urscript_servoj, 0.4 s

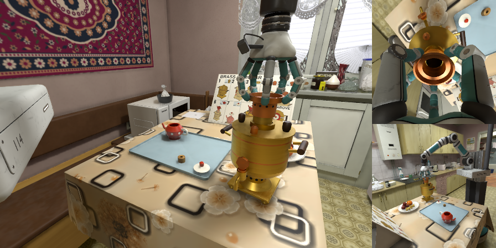R joints 1 33 88 0 59 -37, 651 -8 1039, -1 0 -100, 81 59 -1, 76, tips 0 -45 146, 43 -14 146, 27 37 146, -27 38 146, -44 -14 146. Torso joints 730. Base. Camera 249 -301 1135, 45 82 -35, 87 -49 -3
servoj([0.0142, 0.5828, 1.5396, -0.0031, 1.0303, -0.6446])
rq_move(133)
set_thumb([0.000, -0.045, 0.146])
set_index([0.043, -0.014, 0.146])
set_middle([0.027, 0.037, 0.146])
set_ring([-0.027, 0.038, 0.146])
set_little([-0.044, -0.014, 0.146])
set_torso([0.730])
set_base([0.000, 0.000, 0.0000])

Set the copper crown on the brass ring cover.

servoj([0.0147, 0.6024, 1.5522, -0.0031, 0.9984, -0.6447])
rq_move(157)
set_thumb([0.000, -0.023, 0.139])
set_index([0.015, -0.005, 0.135])
set_middle([0.008, 0.013, 0.135])
set_ring([-0.010, 0.011, 0.135])
set_little([-0.014, -0.005, 0.135])
set_base([0.000, 0.000, -0.0001])
